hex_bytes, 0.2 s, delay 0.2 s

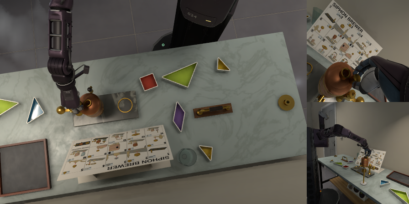R -285 1042 180, -1 100 -1, 11 0 -99, 14, tips 9 26 104, 21 51 104, 5 54 104, -8 34 48, -18 33 44. Base. Camera 1266, 0 98 18, 100 0 0

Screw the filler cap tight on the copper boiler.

7FE804802800800800FFF8108667B97F37C87ED7F67CB7EE80180F7F4800800800800800800
